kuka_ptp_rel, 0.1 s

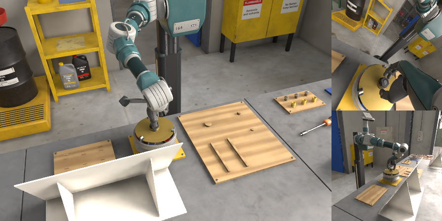R joints 93 36 -109 46 -60 113 26, 562 -313 984, 0 0 -100, -96 28 0, 38, tips 15 21 124, 24 73 126, 7 73 125, -10 40 66, -21 39 59. Torso joints 723. Base. Camera 1333 -544 1670, -74 27 -62, 36 93 -3

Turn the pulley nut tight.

PTP_REL {A1 1.45, A2 -0.16, A3 -1.89, A4 4.10, A5 -4.38, A6 -0.59, A7 -8.56}
